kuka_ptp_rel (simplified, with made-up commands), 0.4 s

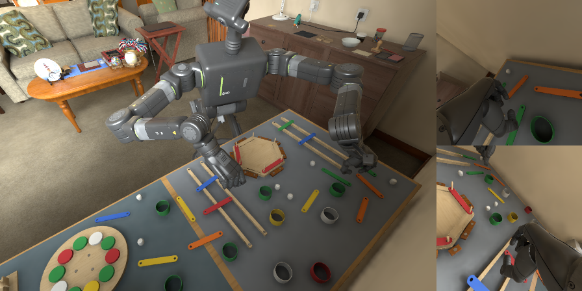R joints 93 54 -65 108 77 -71 16, 564 -187 68, 0 0 -100, 80 59 0, 13, tips 17 27 107, 17 67 107, 7 44 72, -10 41 63, -22 40 58. L joints 112 24 -96 71 65 -107 119, 661 232 53, 2 -2 -100, -22 -97 1, 14, tips 18 -27 106, 17 -67 108, 6 -44 74, -10 -40 66, -21 -39 59. Torso joints 119. Base. Camera 940 -333 637, -68 20 -70, 31 95 -3

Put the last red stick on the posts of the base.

R: PTP_REL {A1 -1.17, A2 0.89, A3 -0.90, A4 -1.98, A5 -9.14, A6 -1.26, A7 12.77}
R: GRIP(13.2)
R: SET_index({index_x 0.3, index_y -1.0, index_z 0.1})
R: SET_middle({middle_x 0.0, middle_y -1.3, middle_z 1.4})
R: SET_ring({ring_x 0.0, ring_y -1.0, ring_z 1.9})
R: SET_little({little_x -0.2, little_y -1.1, little_z 1.4})
L: PTP_REL {A1 -2.50, A2 -5.73, A3 -0.37, A4 -21.49, A5 -1.51, A6 1.11, A7 -3.69}
L: GRIP(13.9)
